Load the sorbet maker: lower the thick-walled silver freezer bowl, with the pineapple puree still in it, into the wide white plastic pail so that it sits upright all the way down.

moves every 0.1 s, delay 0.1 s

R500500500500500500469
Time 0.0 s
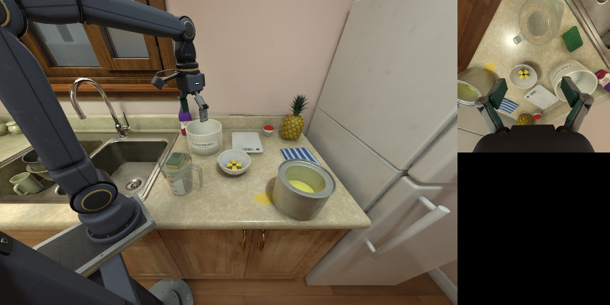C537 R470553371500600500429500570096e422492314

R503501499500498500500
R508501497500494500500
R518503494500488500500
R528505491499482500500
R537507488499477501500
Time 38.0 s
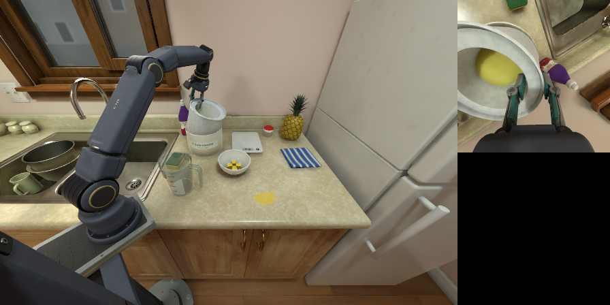C537 R458566438468594514414465536031e444518362

R501494499499500497500
R501494499499500497500
R501495500499500498500
hold
hold
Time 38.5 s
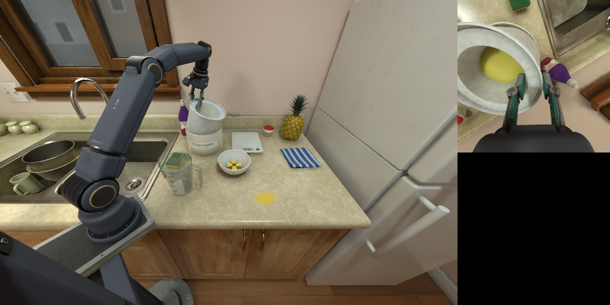C537 R458564437471595512412469537031e444519363

hold
R500500500500500500469
hold
hold
hold
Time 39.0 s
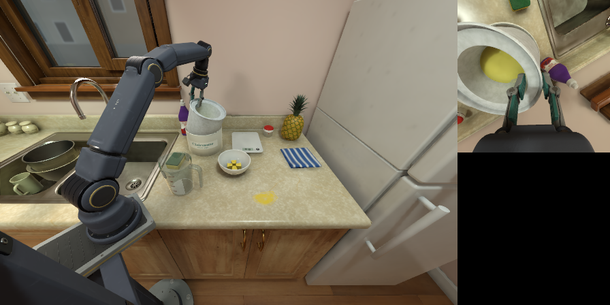C537 R458564437471595512412469537031e444519363

hold
hold
hold
hold
hold
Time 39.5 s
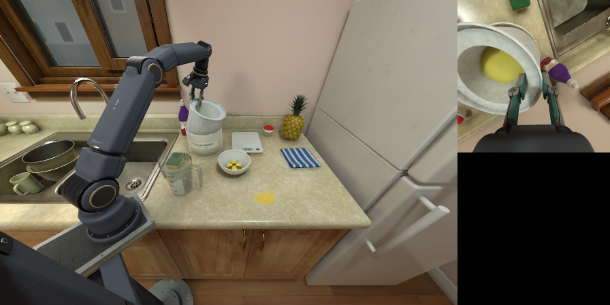C537 R458564437471595512413469537027e444519363

hold
R499501500500500499500
R499503500
R498505501499500498500
R497507501498499496500
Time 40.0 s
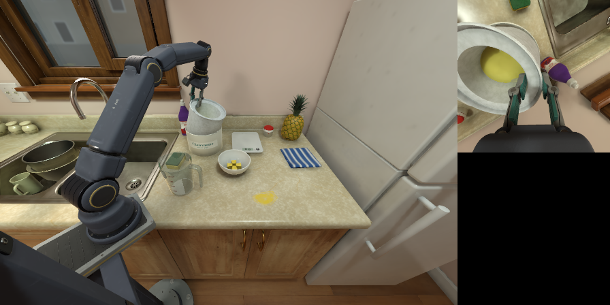C537 R458564437474596512412471537027e443518363

R495508502498499496500
R493510503498500497500
R491511504497500497500
R491510504497500497500
R492510504498499498500
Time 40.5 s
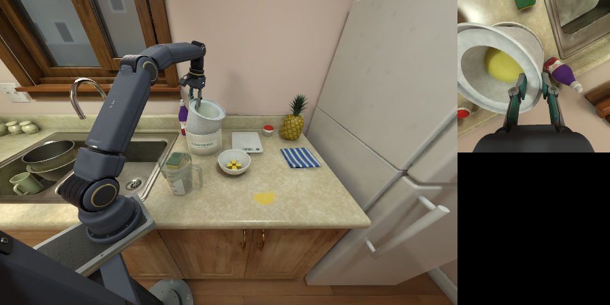C537 R457565438480598509410479538027e440518364

R492510504
R493511503499500499500
hold
hold
R499506501501499504513
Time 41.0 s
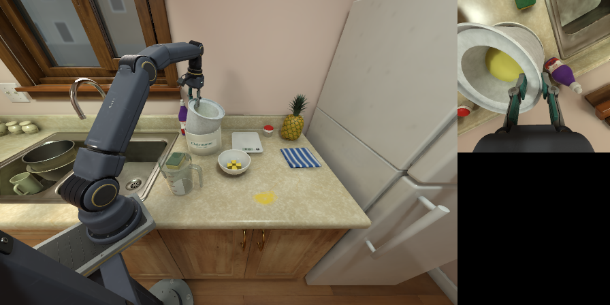C537 R456565438481598509410479538027e439518364

R501503499502499508500
R502504499502500506500
R500508500
R497514501500500501500e496499501
R495517502500500502500
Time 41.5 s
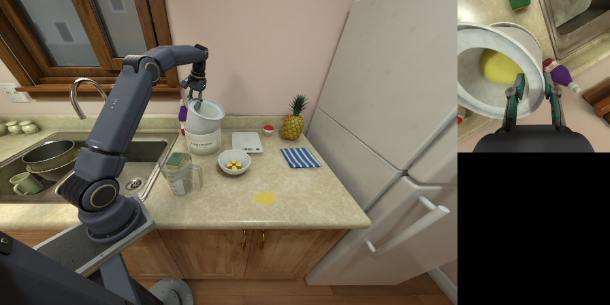C537 R455569439473596511412471537040e441518364

R495516502
R496513502
R497507501501500500500
hold
hold
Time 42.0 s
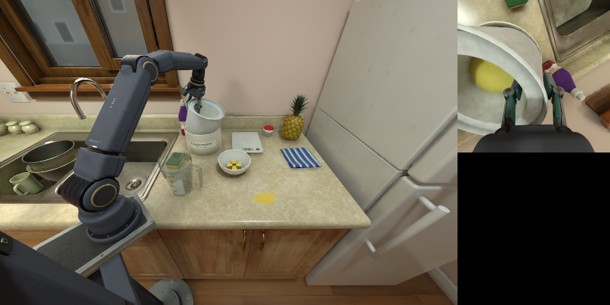C537 R454574439472595512412469537040e440518364

R501500500500500500460
hold
R500500500
hold
hold
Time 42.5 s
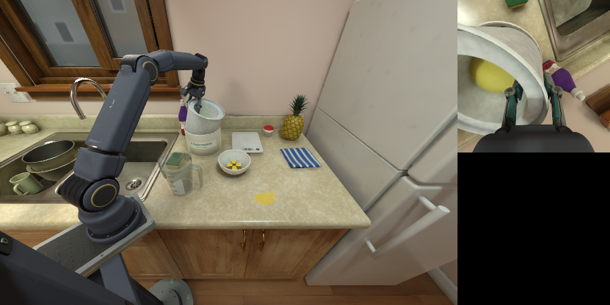C537 R454574439472595512412469537031e440518364

hold
hold
hold
hold
R503499499
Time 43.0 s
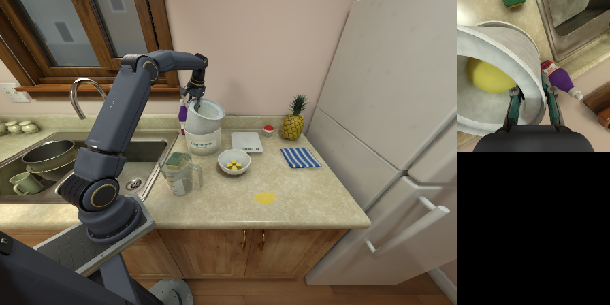C537 R453574439470595513413467536025e441518363

R503498499
R503496499
R503494499498501496500
R503493499
R503492499498500495500
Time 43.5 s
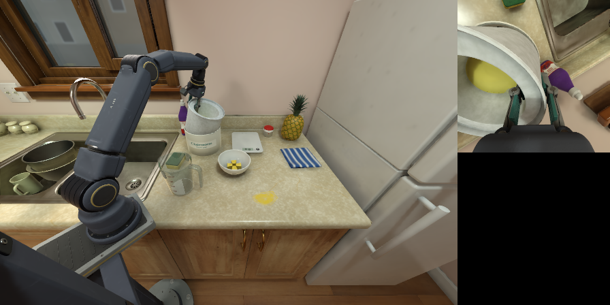C537 R454574439470595512413468537025e441518364

R502491499498500494500
R500491499498500494500
R500491499498500495500
hold
hold
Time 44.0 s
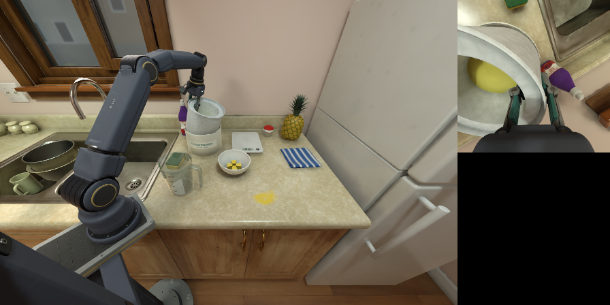C537 R454573439473596511412471538025e440518364

R500494500499499496500
hold
R501494499
hold
hold
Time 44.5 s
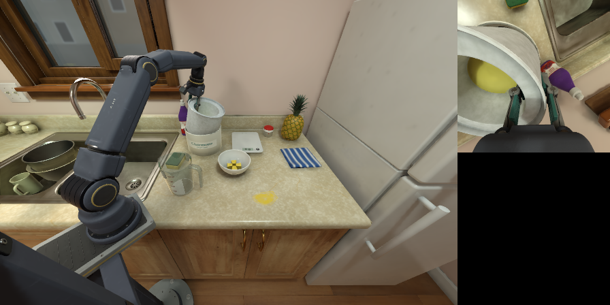C537 R454573439473596511412471537025e440518364

R501495499498500495500
R500496499498500494500
R500496499498500494500
R500497499498500494500
R500498499497500494500
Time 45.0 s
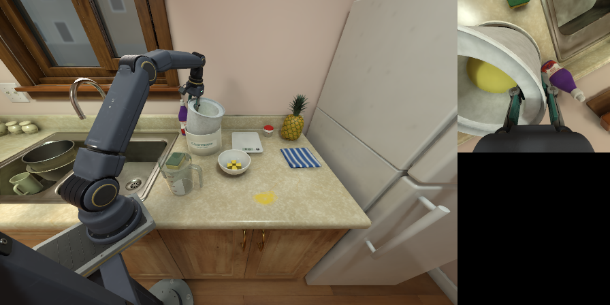C537 R453574439477597510411475538025e439518364

R499499499
R499499500
R499499500
R499494499498500495500
R499494499
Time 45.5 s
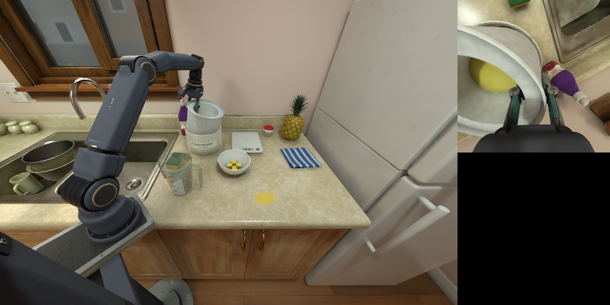C537 R452576440478597509410476538025e438518365

R500496499499500497500
hold
R501496499
hold
hold
